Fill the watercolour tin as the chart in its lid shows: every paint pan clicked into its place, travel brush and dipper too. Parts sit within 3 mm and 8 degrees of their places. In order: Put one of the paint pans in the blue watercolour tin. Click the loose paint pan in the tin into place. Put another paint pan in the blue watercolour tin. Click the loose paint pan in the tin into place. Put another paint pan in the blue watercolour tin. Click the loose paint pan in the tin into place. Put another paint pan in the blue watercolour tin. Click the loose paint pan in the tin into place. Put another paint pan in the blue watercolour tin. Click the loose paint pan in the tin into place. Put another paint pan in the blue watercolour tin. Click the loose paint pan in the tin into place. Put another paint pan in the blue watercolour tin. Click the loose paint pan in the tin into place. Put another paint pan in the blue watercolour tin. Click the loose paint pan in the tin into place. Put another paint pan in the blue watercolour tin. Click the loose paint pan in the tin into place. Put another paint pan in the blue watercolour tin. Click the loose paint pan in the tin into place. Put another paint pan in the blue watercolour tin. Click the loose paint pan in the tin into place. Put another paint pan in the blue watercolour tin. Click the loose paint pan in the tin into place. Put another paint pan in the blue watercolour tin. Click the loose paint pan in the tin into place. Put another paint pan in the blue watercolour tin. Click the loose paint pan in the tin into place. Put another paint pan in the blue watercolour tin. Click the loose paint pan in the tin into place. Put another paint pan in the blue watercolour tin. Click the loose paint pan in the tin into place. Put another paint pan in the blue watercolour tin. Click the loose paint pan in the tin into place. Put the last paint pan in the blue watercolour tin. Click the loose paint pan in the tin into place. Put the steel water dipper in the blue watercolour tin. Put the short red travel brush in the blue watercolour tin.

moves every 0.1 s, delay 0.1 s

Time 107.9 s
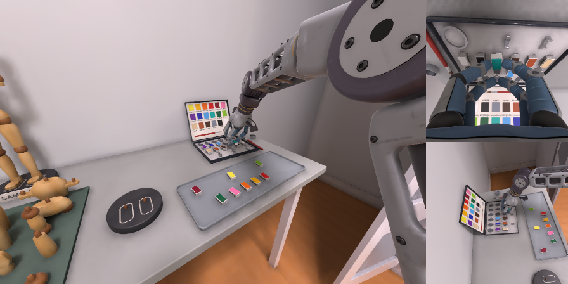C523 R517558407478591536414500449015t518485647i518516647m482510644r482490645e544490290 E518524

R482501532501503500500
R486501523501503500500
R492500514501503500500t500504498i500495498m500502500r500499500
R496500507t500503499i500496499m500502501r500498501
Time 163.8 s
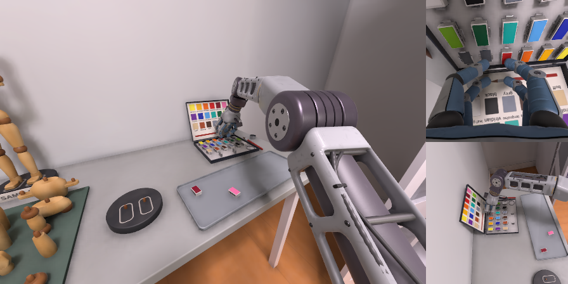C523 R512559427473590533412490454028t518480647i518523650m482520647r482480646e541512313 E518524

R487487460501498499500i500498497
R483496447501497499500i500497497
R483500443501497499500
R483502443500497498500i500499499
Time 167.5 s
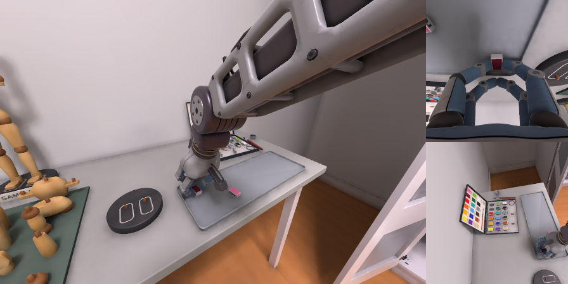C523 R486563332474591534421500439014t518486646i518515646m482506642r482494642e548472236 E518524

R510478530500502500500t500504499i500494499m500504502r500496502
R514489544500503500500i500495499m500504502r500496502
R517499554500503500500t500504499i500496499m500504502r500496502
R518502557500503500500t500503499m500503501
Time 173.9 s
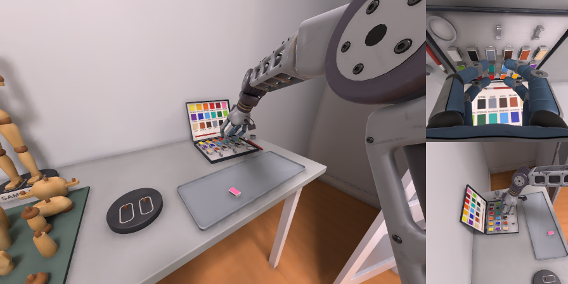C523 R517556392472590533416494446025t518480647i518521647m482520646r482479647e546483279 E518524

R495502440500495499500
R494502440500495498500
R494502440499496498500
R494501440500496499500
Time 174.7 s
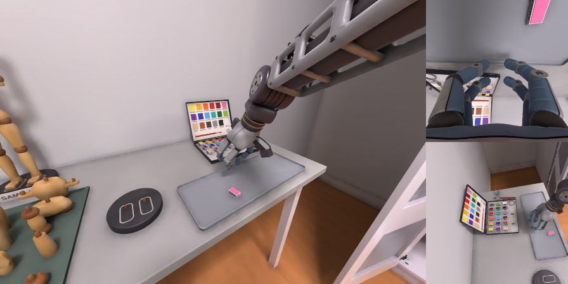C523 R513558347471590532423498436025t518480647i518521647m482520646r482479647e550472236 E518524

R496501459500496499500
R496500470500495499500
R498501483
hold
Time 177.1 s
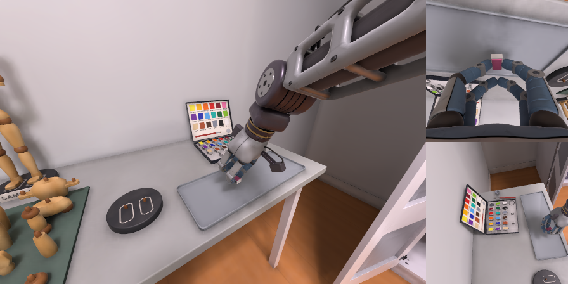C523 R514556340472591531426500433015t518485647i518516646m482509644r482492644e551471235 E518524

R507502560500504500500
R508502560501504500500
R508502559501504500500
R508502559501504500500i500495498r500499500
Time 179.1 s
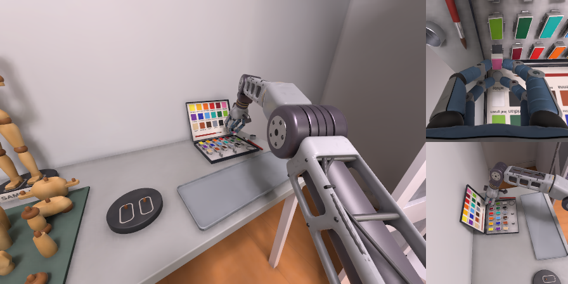C523 R525559435480591537411500454016t518485647i518517647m482513646r482488646e545520319 E518524

R500501500t500503499i500495499r500500499
R499507500500499500500i500495498m500499499r500501499
R499513499500498500500t500504499
R499514499500498500500i500494498m500498499r500502500
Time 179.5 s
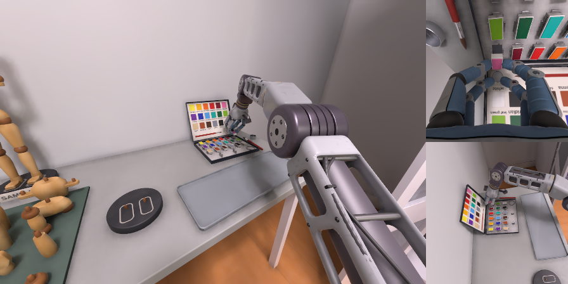C523 R525560435480591537412500453016t518485647i518516647m482513646r482488645e545519319 E518524

R500511500i500495499
R500507501t500501500i500498500m500500501r500501500
R500504500t500499500i500501500m500501501r500499500
Rm500502500r500498500
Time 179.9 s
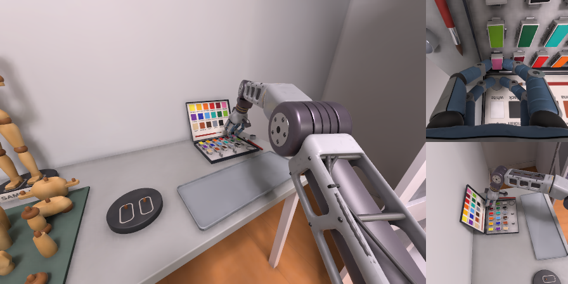C523 R525564435480591537412500452017t518484647i518517647m482512646r482489645e545518318 E518524

Rt500499500i500501500m500502500r500497500
R500499500t500499500i500502500m500503500r500497500
R500496500t500497499i500505500m500504500r500496500
R500491500t500496499i500506500m500504500r500496500
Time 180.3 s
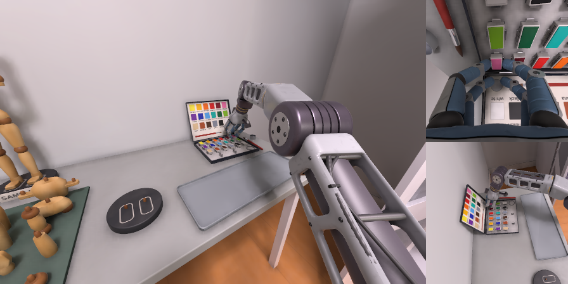C523 R525564435480591537412500452020t518482647i518518647m482515646r482486645e545518318 E518524

R502487501t500499499i500502500m500501500r500499500
R511489506499500502500t500498500i500502500m500504501r500495501
R520495510498501505500t500495500i500504500m500508501r500492501
R518501509r500492501
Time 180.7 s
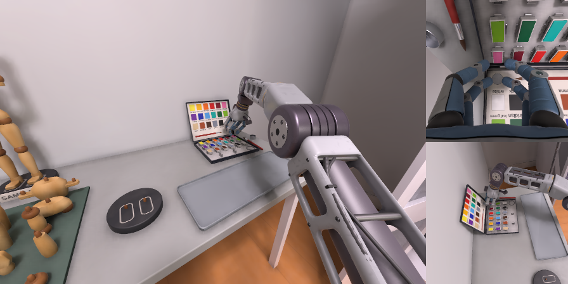C523 R529560437477591536412497452028t518478646i518522647m482519646r482481646e548526323 E518524

R508503504499501502500
R500506501
R500510500
R499514500r500499500
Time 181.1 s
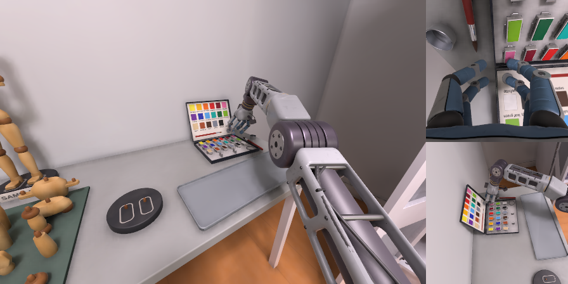C523 R531562438476591535412495453034t518475646i518525647m482525647r482476646e549528324 E518524

R498520500
R498522501
hold
Ri500504504
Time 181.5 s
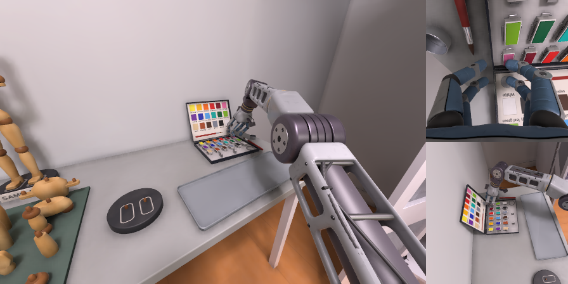C523 R529563438475590536412494453031t518475646i518522643m482525647r482475646e549525323 E518524

Ri500505505
Ri500506506
R502514502i500507507
R502502502i500508507
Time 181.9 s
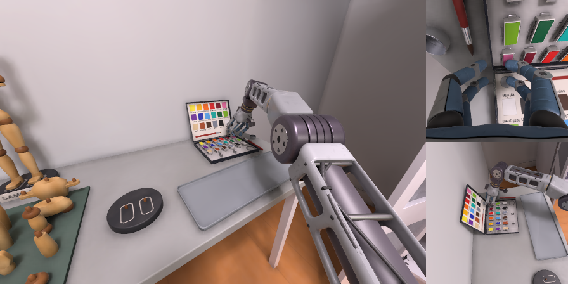C523 R529563438475590535412493453031t518475646i518522643m482525647r482475646e549526323 E518524

R501491503i500509507
R500485502i500509505
R499486500i500502500
Ri500496497
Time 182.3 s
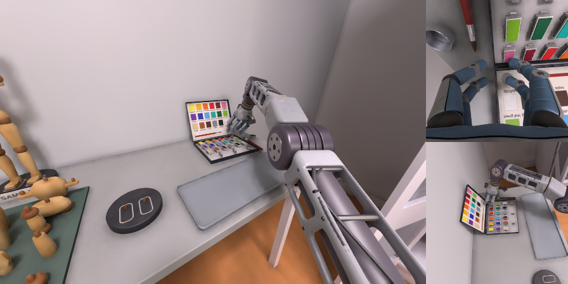C523 R530559438476591535412494453040t518475646i518530651m482525647r482475646e548534327 E518524

Ri500495496
hold
hold
hold
Re501490496
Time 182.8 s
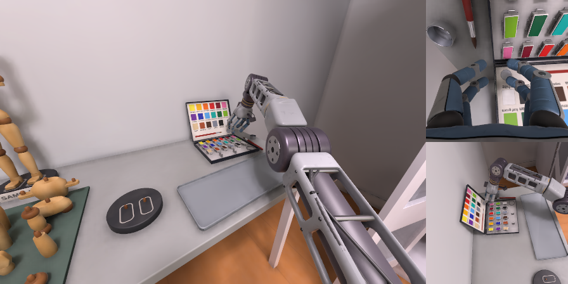C523 R530558438476590535412495453034t518475646i518525647m482525647r482475646e548534327 E518524

Re501479493
Re501472491
Re501470492
Re501469492
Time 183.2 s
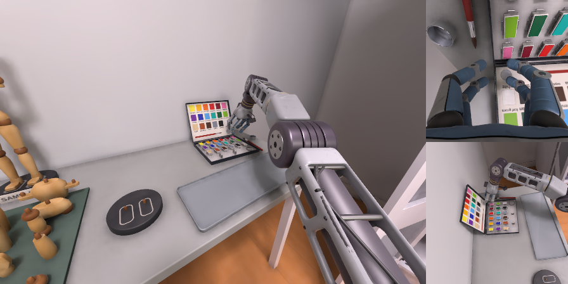C524 R531561438476591535412495453035t518475646i518525646m482525647r482475646e549528325 E518524

R500501500e501469493
Re501469494
Re501469495
Re501468497
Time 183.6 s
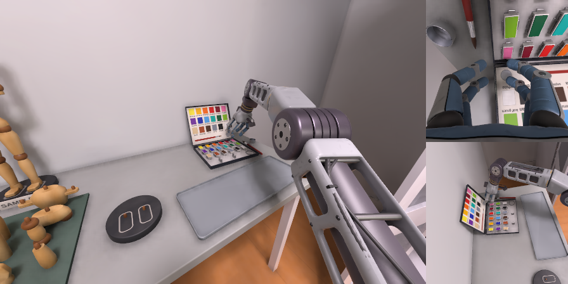C523 R531568434476590535412495454035t518475646i518525646m482525647r482475646e550522318 E518524

Re501469498
Re501469499
Re501470500
Re501471501
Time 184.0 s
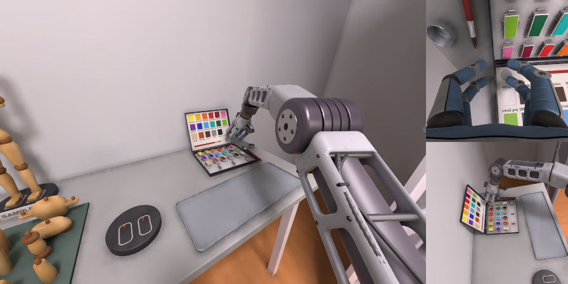C524 R532570431476590535412495453035t518475646i518525646m482525647r482475646e551511314 E518524

Re501473502
Re501475502
Re501477503
Re501478503
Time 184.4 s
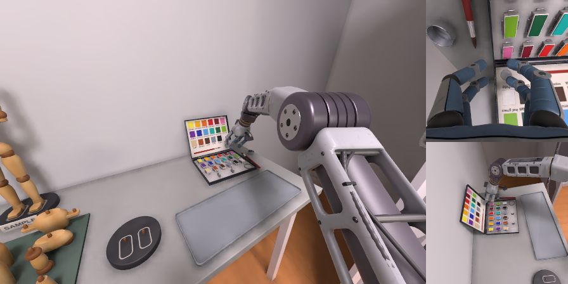C523 R527584429476590536411495455035t518475646i518525646m482525647r482475646e545515313 E518524

Re501479504
Re501480504
Re501481505
R500500501e501482505
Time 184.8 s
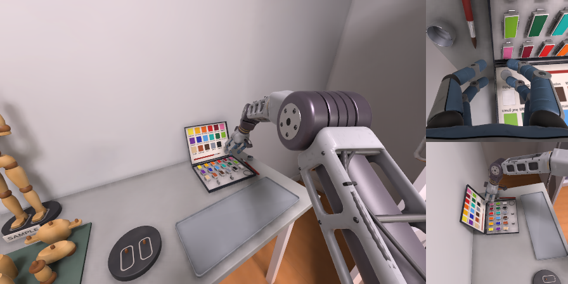C523 R530594433476590535411495454035t518475646i518525646m482525647r482475646e548517318 E518524

Re501482505
Re500482505
Re500482505
R500500500500499500500e500483505
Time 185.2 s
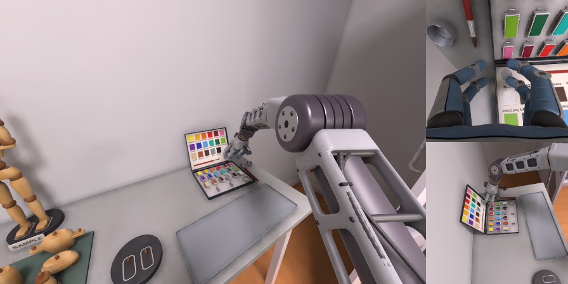C524 R526601430476590535411495454035t518475646i518525646m482525647r482475646e544517318 E518524

Re500484505
R500500500e500485505
Re500488504
Re500490503
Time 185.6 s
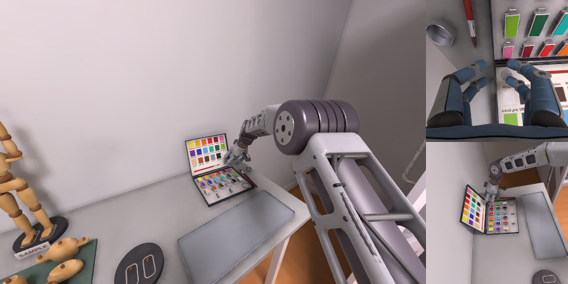C524 R530613431476591535411495454035t518475646i518525646m482525647r482475646e548523320 E518524

hold
R500499500e500494501
Re500495501
R500497500
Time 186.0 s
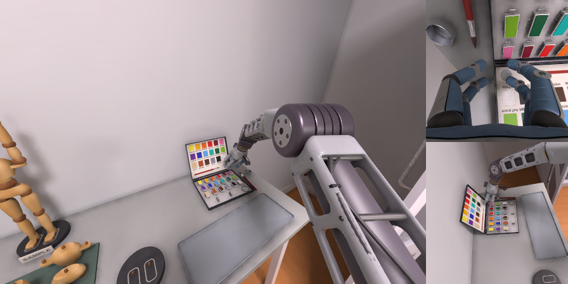C523 R530613429476590535411495454035t518475646i518525646m482525647r482475646e548521320 E518524

hold
hold
hold
hold
R505495500i500499500m500499500
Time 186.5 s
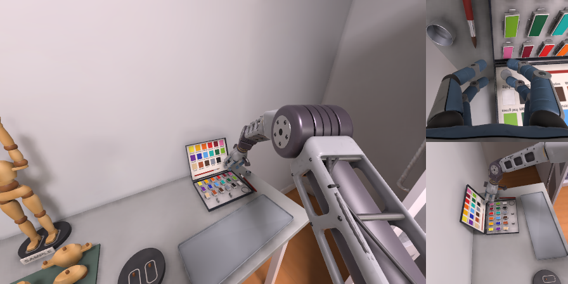C524 R527619426476591535411495454035t518475646i518525646m482525647r482475646e546526316 E518524

R512492499499500499500t500501500i500499500
R524494498494500496500t500509497i500487496m500486496r500513496
R534500497487500491500t500501500i500499500m500499500r500501500
R540505497483500489500t500501500i500498500m500497500r500502500
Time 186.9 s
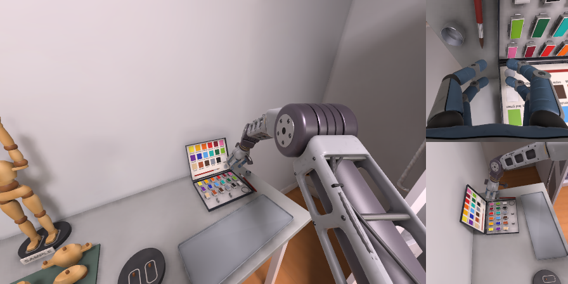C524 R536617425481594527411496454022t518480645i518518645m482517645r482482645e548529318 E518524

R540505497483500488500t500511497i500484495m500484494r500516495
R533504498483500488500t500499501i500502501m500502501r500499501
R522502499484500489500t500498502r500496502
R512502499489500492500t500493502i500510503
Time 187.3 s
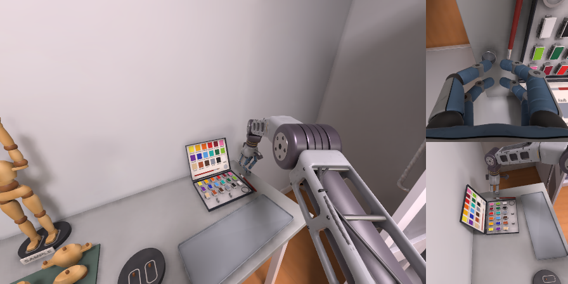C524 R549618424495600507411499454016t518482645i518514644m482513644r482486644e550546327 E518524

hold
Rt500499500r500498500
Rm500501500
hold
hold
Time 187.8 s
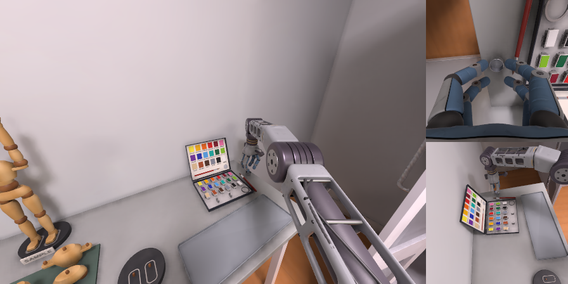C524 R551619423500600501411500454028t518478647i518521646m482522647r482478647e550552328 E518524

R500508500
R501515500
R501519500
R501516500t500502500i500499500m500498500r500502500
R500512500t500502499i500497499m500497499r500503499
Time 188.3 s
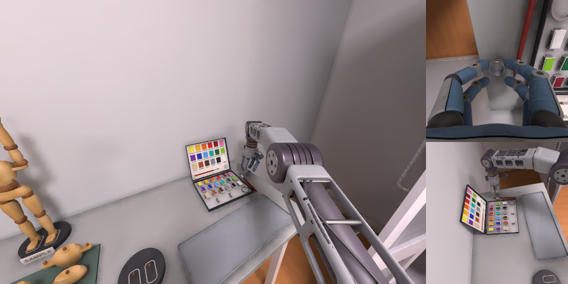C524 R551625423500600500411500454027t518478647i518521646m482522647r482478647e550553329 E518524

R500507500t500507498i500491497m500490497r500510497
Rt500501500i500501500m500499500r500501500
Rt500504499i500495499m500494499r500506499
Rt500498501i500503502m500504502r500496502
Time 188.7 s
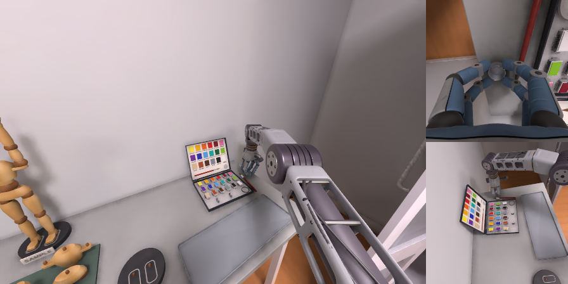C524 R551627423500600500411500454020t518482646i518518645m482516645r482483645e550553329 E518524

Rt500501501i500499501m500499501r500500501
Rt500502501i500498501m500497501r500502501
Rt500504500r500504500
Rt500505500i500496500m500496500r500505500
Rt500502499i500498499m500497499r500502499
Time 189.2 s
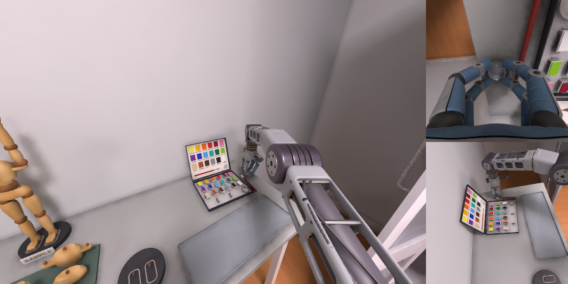C524 R551627423500600501411500454014t518485646i518515646m482514647r482486647e550553329 E518524

Rt500506497i500491496m500490495r500509496
Rt500510495i500484493m500483492r500516493
Rt500511495i500483493m500482492r500517493
Rm500485494r500514494
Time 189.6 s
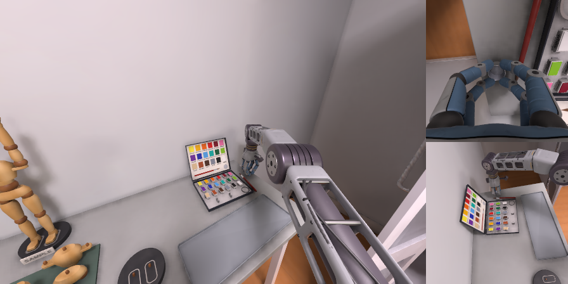C524 R551627423500600501411500454007t519488645i518511644m482510645r482490645e550553329 E518524

Ri500487495
Rt499510496m500487494
hold
hold
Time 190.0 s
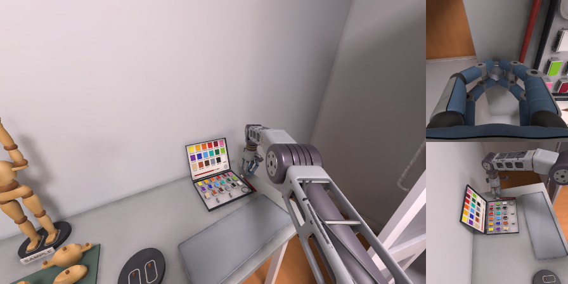C524 R551627423500600501411500454007t519488645i518511645m482509645r482490645e550553329 E518524

R500494500
R500488499
R497480493
R494478484
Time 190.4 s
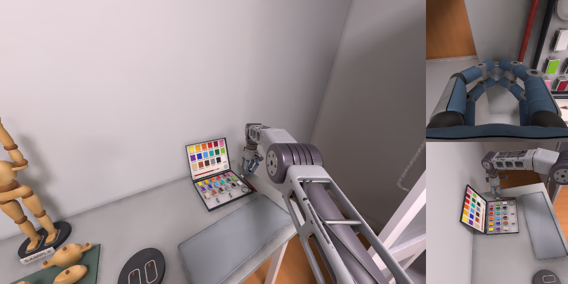C524 R551623422500600500411500454007t519488645i518511645m482509645r482490645e550550328 E518524

R490482471
R487493461
R485500453499500500500
R484502451
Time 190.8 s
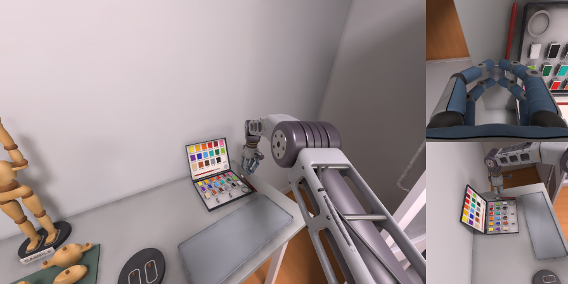C524 R546619408500600501411500454006t519488645i518511645m482509645r482490645e548527317 E518524

R485502454
R486501461
R491502471
R494501480
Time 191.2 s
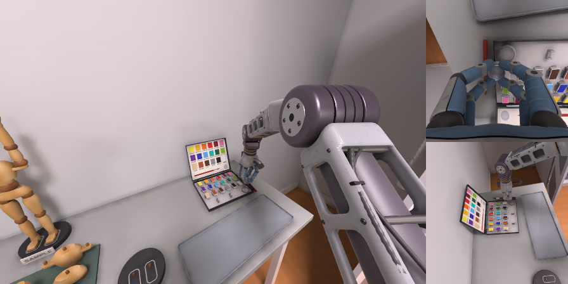C524 R541619393500600500411500455006t519488645i518511645m482509645r482490645e545514307 E518524

R497501489
hold
hold
hold
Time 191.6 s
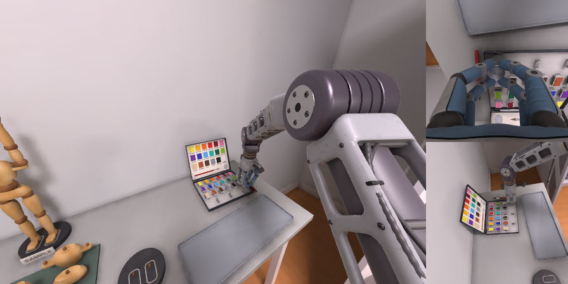C524 R540619389500600500411500455006t519488645i518511645m482509645r482490645e545512306 E518524

R502507498
R504513496
R504515496
R502510499i501487494m501487494r501514494
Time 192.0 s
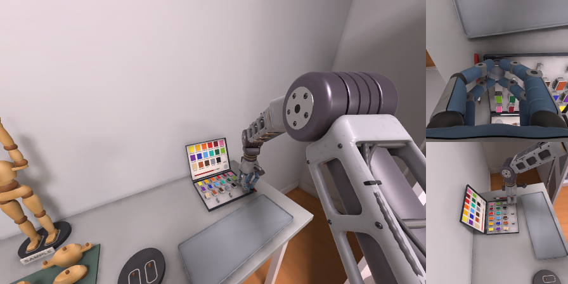C524 R541624388500600500411500455006t519488645i518511645m482509645r482490645e545513306 E518524

R501507500
R500505500
hold
Ri501487494m501487494r501513494
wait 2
Ri501487494m501487494r501513494
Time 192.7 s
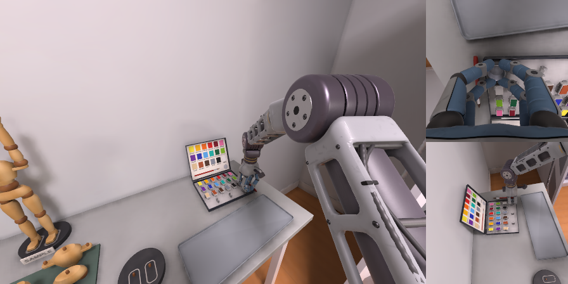C524 R541625388500600500411500455006t519489645i518511644m482509645r482490645e545514307 E518524

Ri501487494m501487494r501513494
Ri501487494m501487494r501513494
Ri501487494m501487494r501513494
Ri501487494m501487494r501513494
R500503500i501487494m501487494r501513494
R500501500i501487494m501487494r501513494
R500500500i502487494m502487494r502513494
R500500499i502487494m502487494r502513494
Ri502487494m502487494r502513494
R500501498i502487494m502487494r502513494
R499502499i502487494m502487494r502513494
R499503499i502487494m502487494r502513494
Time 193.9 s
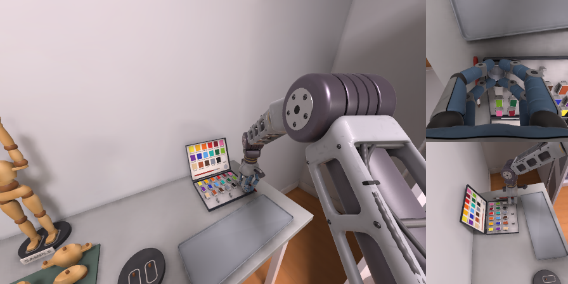C524 R541625387500600500411500455006t519489645i518511644m482509645r482490645e545513306 E518524

R500504500i502487494m502487494r502513494
Ri502487494m502487494r502513494
Ri502487494m502487494r502513494
Ri502487494m502487494r502513494
Ri502487494m502487494r502513494
Ri502487494m502487494r502513494
R500502500i502487494m502487494r502513494
R500500500t498510495i502487494m502487494r502513494
Ri502487494m502487494r502513494
R501500501i502487494m502487494r502513494
R502501501t499510496i502487495m502487494r502512495
R502502501i502487495m502487494r502512495
